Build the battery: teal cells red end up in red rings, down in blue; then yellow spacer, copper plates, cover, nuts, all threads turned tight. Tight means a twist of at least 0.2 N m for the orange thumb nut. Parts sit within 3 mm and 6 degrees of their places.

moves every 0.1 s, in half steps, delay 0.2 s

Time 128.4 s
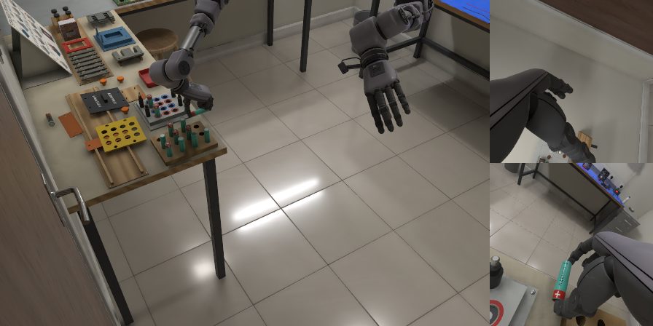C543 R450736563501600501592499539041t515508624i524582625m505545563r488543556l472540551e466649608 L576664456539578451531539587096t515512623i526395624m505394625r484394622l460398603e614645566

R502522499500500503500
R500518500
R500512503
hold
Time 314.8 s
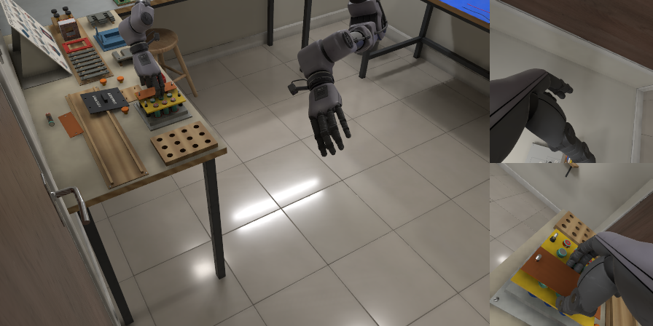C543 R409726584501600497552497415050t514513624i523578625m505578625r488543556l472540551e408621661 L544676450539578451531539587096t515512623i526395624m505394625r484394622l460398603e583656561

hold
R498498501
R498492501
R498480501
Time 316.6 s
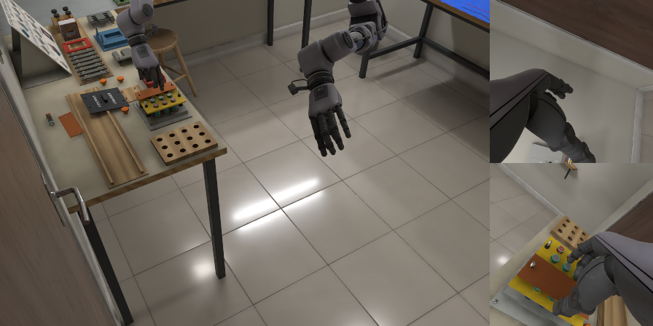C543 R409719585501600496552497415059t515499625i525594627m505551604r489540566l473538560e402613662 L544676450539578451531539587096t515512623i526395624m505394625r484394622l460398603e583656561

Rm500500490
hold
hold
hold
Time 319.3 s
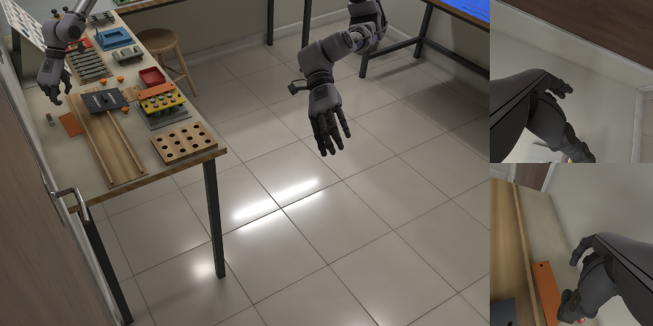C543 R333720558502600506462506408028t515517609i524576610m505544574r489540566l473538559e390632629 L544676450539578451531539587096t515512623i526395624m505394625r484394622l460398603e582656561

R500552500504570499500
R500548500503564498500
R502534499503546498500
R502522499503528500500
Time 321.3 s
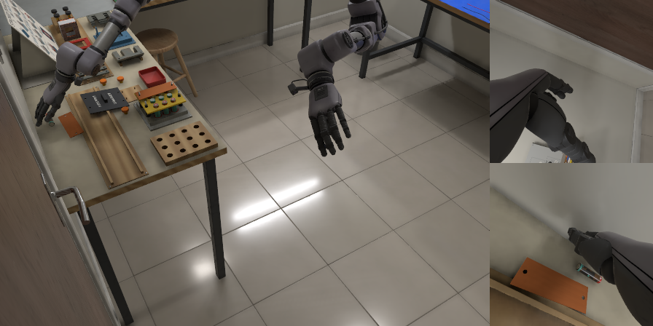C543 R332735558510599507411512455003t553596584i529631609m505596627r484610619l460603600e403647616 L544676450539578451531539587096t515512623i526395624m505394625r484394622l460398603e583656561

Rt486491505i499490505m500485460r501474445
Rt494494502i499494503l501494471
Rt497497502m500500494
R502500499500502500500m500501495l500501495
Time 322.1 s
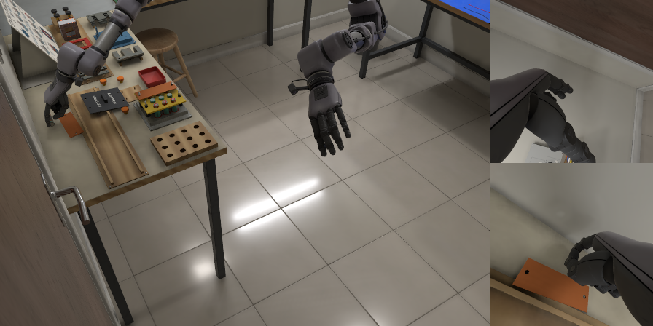C543 R334735557510599506410512457000t533578595i526610621m505540564r489538559l473536554e403648616 L544676450539578451531539587096t515512623i526395624m505394625r484394622l460398603e583656561

R567502483496520505500
R569502482496522505500
R564506482496520505500
R558512484498518504500
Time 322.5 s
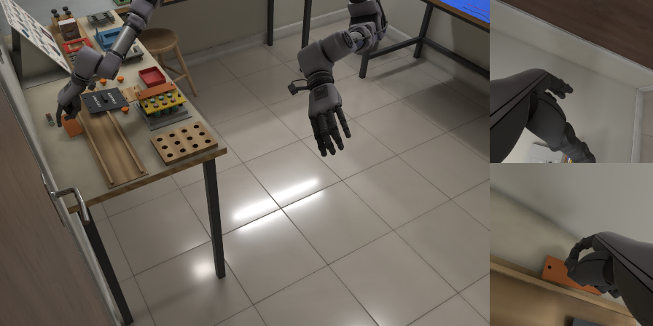C543 R348735553506600503404507472000t533578595i526610621m505540564r489538559l473536554e414652619 L544676450540578451531539587096t515512623i526395624m505394625r484394622l460398603e582656561

R543514488500512503500
R526512491500508503500
R510508497
hold
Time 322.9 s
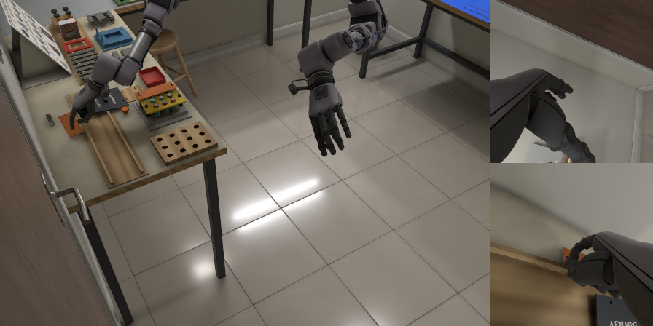C543 R357737551504600501402504481000t533578595i526610621m505540564r489538559l473536554e422656618 L544676450540578451531539587096t515512623i526395624m505394625r484394622l460398603e582656561

R500500500
hold
R500502500
R498510501498500501500
R497516500500500503500
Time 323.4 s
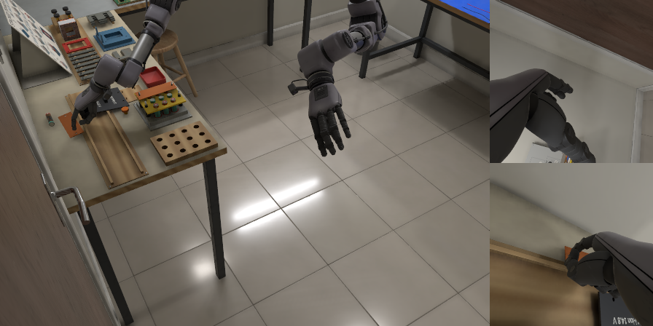C543 R358738550503600501402504482000t533578595i526610621m505540564r489538559l473536554e423656617 L544676450539578451531539587096t515512623i526395624m505394625r484394622l460398603e583656561

R497518500500500503500
R499516498
R499510498
R495504496
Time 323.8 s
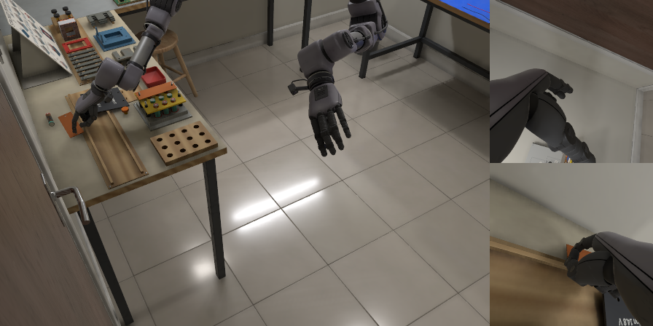C543 R358741550502600500402502482000t533578595i526610621m505540564r489538559l473536554e424657615 L544676450539578451531539587096t515512623i526395624m505394625r484394622l460398603e583656561

R494504495
R494504495
R495506494
R495506494
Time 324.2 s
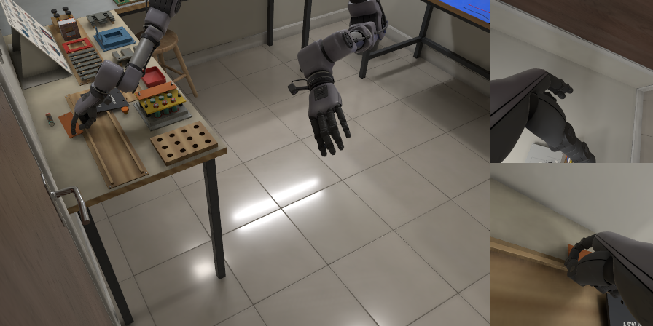C543 R357742549502600500402502482000t533578595i526610621m505540564r489538559l473536554e424657613 L544676450539578451531539587096t515512623i526395624m505394625r484394622l460398603e583656561

R492506489500502500500
R491504484500504500500
R489504481502506499500
R489502481
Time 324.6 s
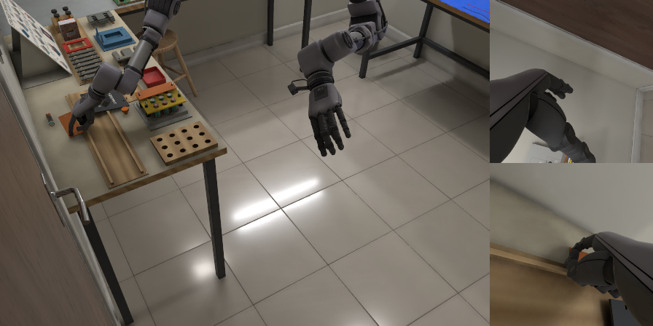C543 R355743547501600500401501483000t533578595i527611621m505540564r489538559l473536554e423657610 L544676450539578451531539587096t515512623i526395624m505394625r484394622l460398603e583656561

R487502480500504497500
R487502480499506498500
R487500480500506500500
R486500481
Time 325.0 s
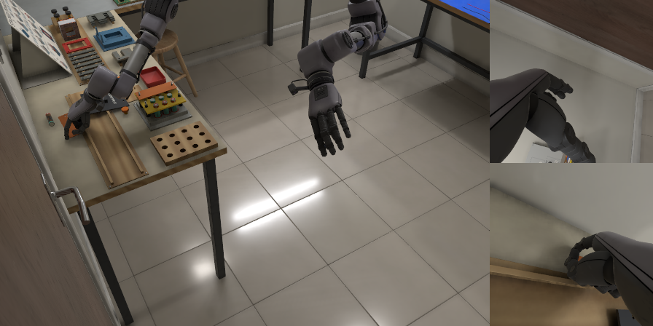C543 R352743542502600500401502487000t533578595i526610621m505540564r489538559l473536554e421658603 L544676450539578451531539587096t515512623i526395624m505394625r484394622l460398603e582656561

R486500481500504500500
R486500481500504500500
R490500483500504500500
R491500484500504500500
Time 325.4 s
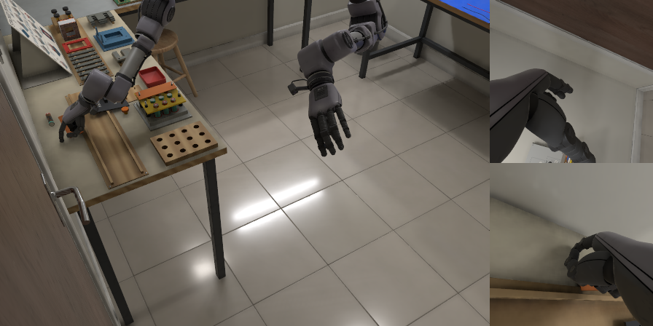C543 R349743539502600500401502490000t533578595i526610621m505540564r489538559l473536554e420657598 L544676450539578451531539587096t515512623i526395624m505394625r484394622l460398603e583656561

hold
hold
hold
R500500500
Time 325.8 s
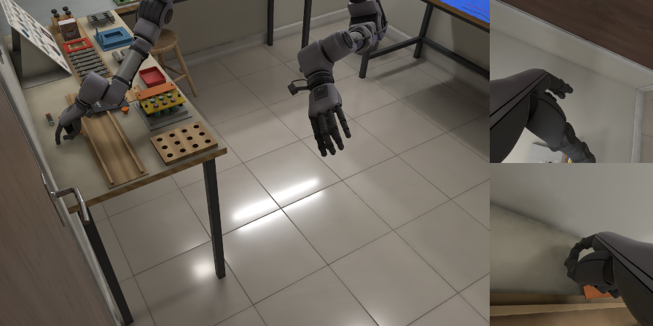C543 R348743536501600500400501492000t533578595i526610621m505540564r489538559l473536554e419657593 L544676450539578451531539587096t515512623i526395624m505394625r484394622l460398603e583656561

Ri500499500
R498490501
R498478504
R497470520500504500500
R494470539502508499500i500501500
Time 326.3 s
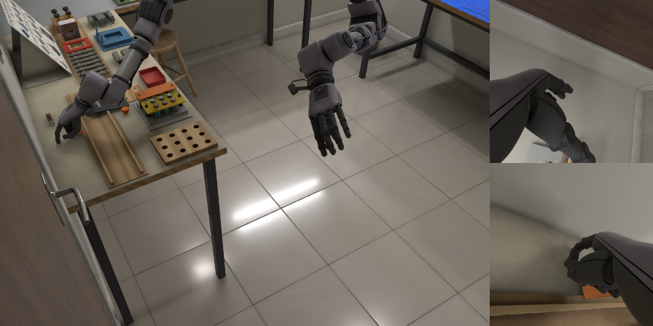C543 R347741536501600500400501492000t533578595i526609621m505540564r489538559l473536554e419657595 L544676450539578451531539587096t515512623i526395624m505394625r484394622l460398603e583656561

R490482564500510497500
R488492584500514497500
R488498591500516497500
R488500591500514497500
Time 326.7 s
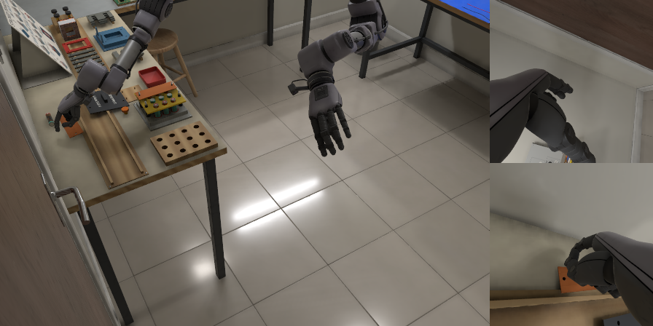C543 R345736550503600500400503500000t533578595i526610621m505540564r489538559l473536554e416655609 L544676450539578451531539587096t515512623i526395624m505394625r484394622l460398603e583656560

R487500594500514497500
R486500592499516498500
R487504577499514498500
R491510562500510497500
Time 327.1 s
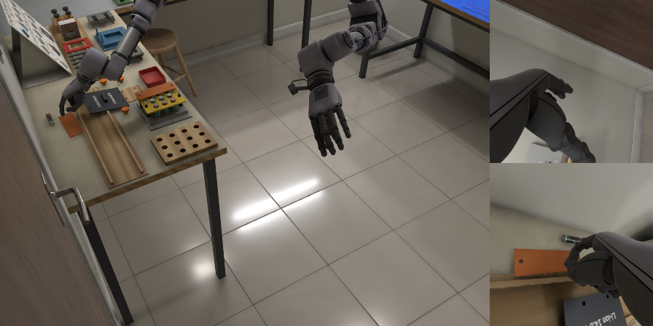C543 R343736567504600500401504510000t533578595i526610621m505540564r489538559l473536554e414652621 L544676450539578451531539587096t515512623i526395624m505394625r484394622l460398603e583656560

R495520534502506499500
R500526513
R505524496500500500500
R507518490500498500500
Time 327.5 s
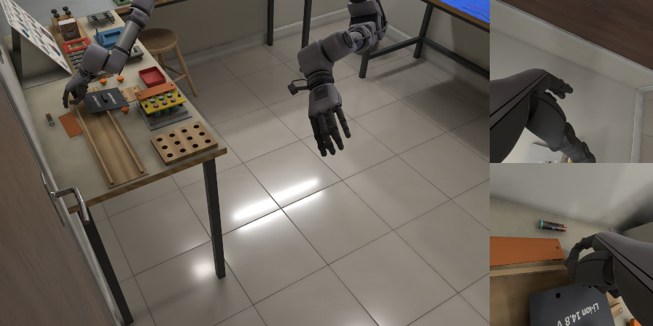C543 R342739579505600499402505517000t533578595i526610621m505540564r489538559l473536554e412648628 L544676451539578451531539587096t515512623i526395624m505394625r484394622l460398603e583656561

R510510483500496500500
R512502479
R515500479500496500500
R516500478500496500500
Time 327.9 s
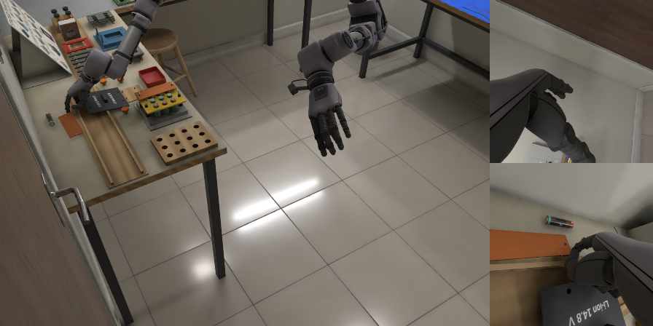C543 R343743576505600499401505515000t533578595i527611621m505540564r489538559l473536554e414651624 L544676450539578451531539587096t515512623i526395624m505394625r484394622l460398603e583656561

R515500476500496500500i500499500
R513500478500496500500
R513500478500496500500
R515502479500496500500
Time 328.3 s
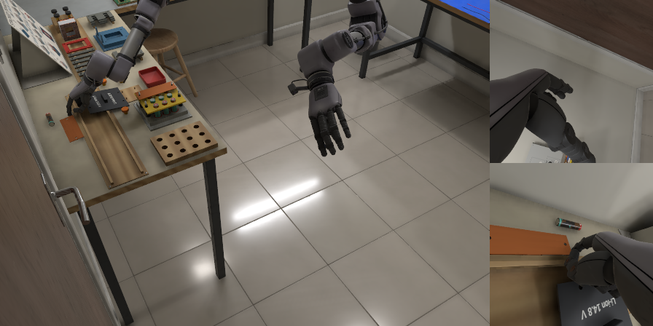C543 R346742571505600500401505512000t533578595i526610621m505540564r489538559l473536554e416652622 L544676450539578451531539587096t515512623i526395624m505394625r484394622l460398603e583656561

R513500478500496500500
R513500478500496500500
R515500476499496498500
R515500479499496498500i500499501
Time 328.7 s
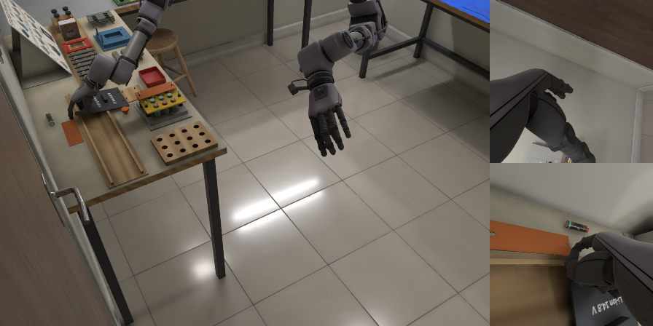C543 R350742566505600500401505509000t533578595i526610621m505540564r489538559l473536554e418654619 L544676450539578451531539587096t515512623i526395624m505394625r484394622l460398603e583656561

R513500480500496500500
R511502484
R507502490
hold
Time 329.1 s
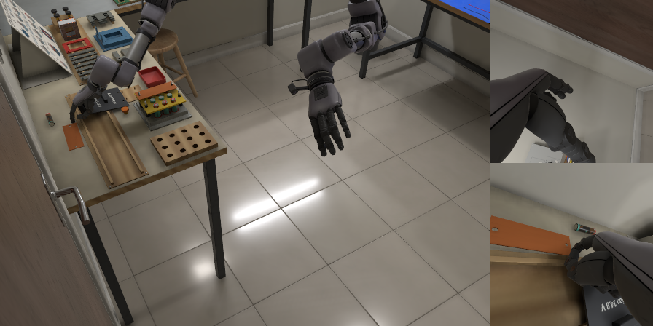C543 R352742562505600500400505507000t533578595i526610622m505540564r489538559l473536554e420655618 L544676450539578451531539587096t515512623i526395624m505394625r484394622l460398603e582656561

hold
hold
hold
R505500494
R511500484500498500500
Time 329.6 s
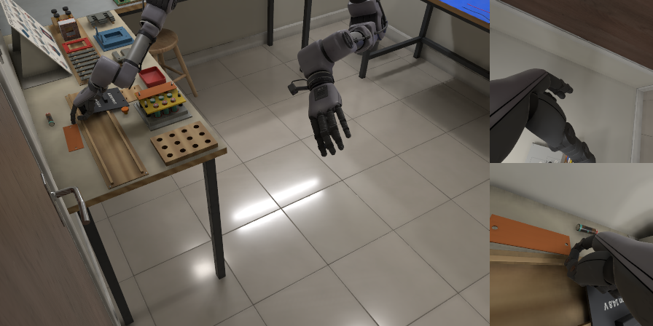C543 R353742561505600500400505507000t533578595i526610622m505540564r489538559l473536554e421655617 L544676450539578451531539587096t515512623i526395624m505394625r484394622l460398603e583656561

R515502476
R514502475i500500499
R514500475
R517500475500498500500
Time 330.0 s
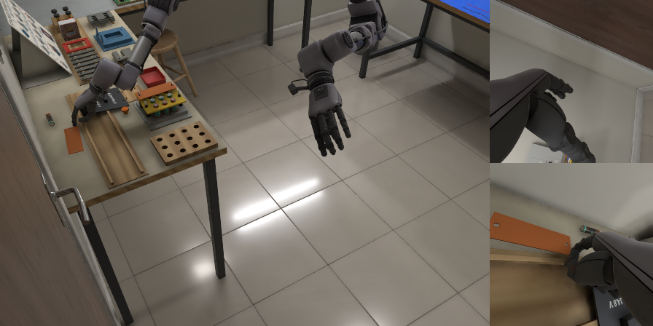C543 R355743557505600500400505506000t533578595i526610621m505540564r489538559l473536554e423657614 L544676450539578451531539587096t515512623i526395624m505394625r484394622l460398603e583656561

R517500475i500499500
R515502474499498498500i500498501
R514500475
R515500476500498500500i500498501
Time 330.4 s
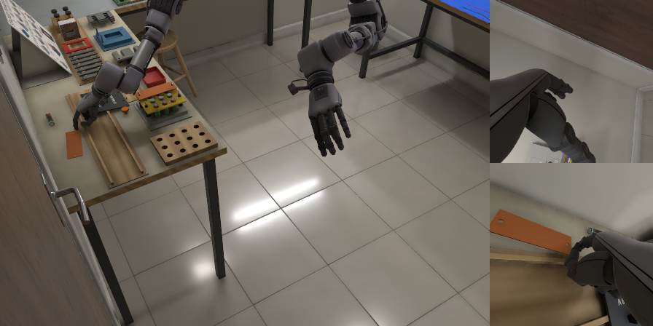C543 R359743551505600500400505505000t533578595i526610621m505540564r489538559l473536554e425658610 L544676450539578451531539587096t515512623i526395624m505394625r484394622l460398603e583656561

R517502475
R517502475
R515502476
R517502475500498500500
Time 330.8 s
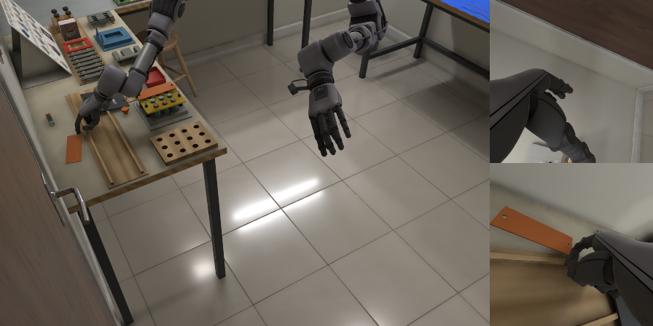C543 R362742546505600500400505504000t533578595i526609621m505540564r489538559l473536554e427659606 L544676450539578451531539587096t515512623i526395624m505394625r484394622l460398603e582656561

R515500476i500499501
R511500482500498497500
R506500488i500500501
hold
